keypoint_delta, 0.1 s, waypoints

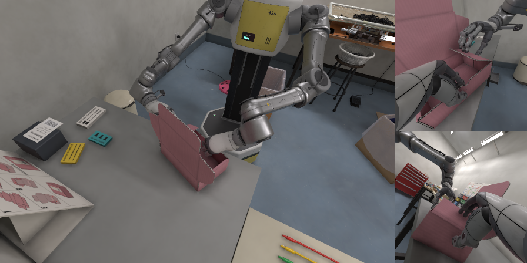R -57 600 543, 43 73 -52, 47 -68 -56, 62, tips 12 12 134, 25 91 135, 6 89 135, -12 90 131. L 88 637 500, -16 91 39, 95 3 32, 0, tips 17 -43 133, 25 -60 135, 7 -55 134, -11 -54 131. Base. Camera 1484, 5 74 67, 100 -6 0

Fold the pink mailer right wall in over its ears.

R500502500498502501501496496t500501500i500500500m500501501r500499500 L499506502502501500502501500t491474488i496518492m500506497r500499500 B499500500
